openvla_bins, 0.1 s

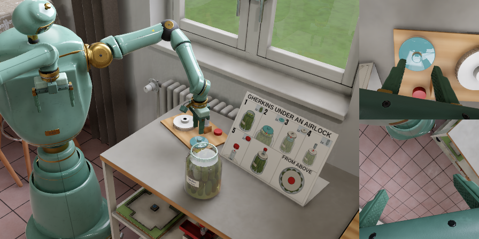R -459 -52 1565, 0 82 57, 94 -19 28, 110. L 82 37 1840, 0 82 57, -41 -53 75, 44. Base. Camera 1177, 0 -82 -57

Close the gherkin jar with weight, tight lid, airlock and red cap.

128 128 128 128 128 128 255 128 129 129 127 128 128 100 128 128 128
